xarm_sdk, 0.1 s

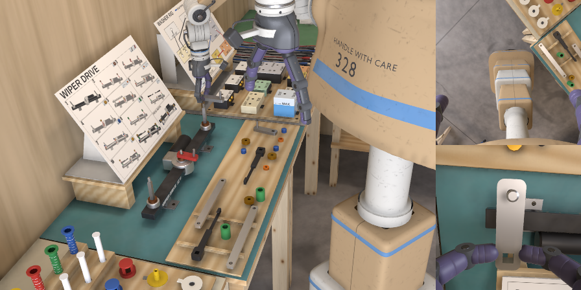R 93 -688 153, 0 1 -100, 77 64 1, 18, tips 0 -18 130, 0 17 130. L 347 21 526, 0 0 -100, 0 -100 0, 126, tips 0 75 146, 0 -74 147. Base. Camera 802 607 915, -42 -73 -54, -84 54 -7
right.set_servo_cartesian([92.7, -687.9, 152.6, 179.6, -0.2, 130.0])
right.set_gripper_position(122)
right.move_thumb(0.0, -17.6, 129.6)
right.move_index(0.0, 17.1, 130.3)
left.set_servo_cartesian([347.1, 20.8, 526.1, -179.9, 0.1, 0.0])
left.set_gripper_position(850)
left.move_thumb(0.0, 74.6, 146.0)
left.move_index(0.0, -74.0, 146.6)
base.move(0.0, 0.0, 0.0)

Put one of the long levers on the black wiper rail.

right.set_servo_cartesian([91.4, -691.3, 150.9, 180.1, -0.1, 128.7])
right.set_gripper_position(24)
right.move_thumb(0.0, 0.9, 118.1)
right.move_index(0.0, -11.0, 110.5)
left.set_servo_cartesian([346.8, 20.9, 526.3, -179.9, 0.0, 0.0])
base.move(0.1, 0.0, 0.0)
